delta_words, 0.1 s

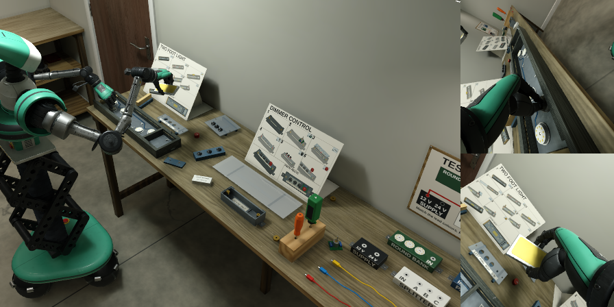R -290 1071 1846, 28 94 21, 42 -31 85, 51, tips 16 14 124, 23 80 126, 6 79 125, -10 43 56, -22 42 51. L -634 1313 2055, 26 94 23, -68 1 73, 0, tips 12 -40 125, 18 -49 125, 6 -44 69, -10 -41 62, -22 -40 56. Base. Camera 2232, 1 62 78, 100 -2 0

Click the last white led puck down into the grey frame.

R up 1 close 15t501522497i499489499m500490498r500499501l500500500 L left 1 up 6 away 1 tipaway 0 open 1t503497499i500499500m500500503r500500502l500501502 B500500500
